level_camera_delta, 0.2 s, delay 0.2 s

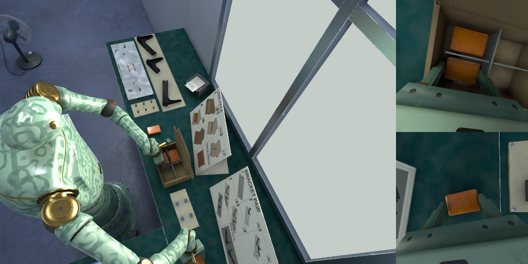R 109 1340 57, 26 89 -39, -84 1 -54, 75. L -76 1341 576, 29 95 11, 37 0 -93, 78. Base. Camera 2177, 8 87 49, 100 -9 0

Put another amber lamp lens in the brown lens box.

R500473503500499500498 L500480500500500500500 B500500500
